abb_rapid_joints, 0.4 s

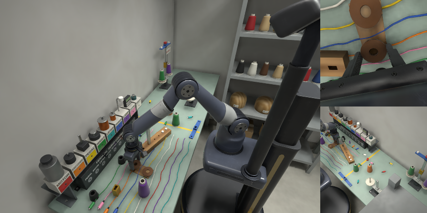R joints -33 55 72 0 53 33, 506 290 39, 0 0 -100, -1 100 0, 57. Torso joints 437. Base. Camera 125 785 830, 34 -75 -57, -92 -40 -2
MoveAbsJ [-33.0,54.6,72.1,-0.1,53.3,32.8], vmax, fine, tool0;
g_MoveTo 56.8;
Set_torso [437.4];
Set_base [0.0,0.0,0.0];

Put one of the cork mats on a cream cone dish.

MoveAbsJ [-29.8,41.8,85.7,-0.1,52.6,29.6], vmax, fine, tool0;
g_MoveTo 50.8;
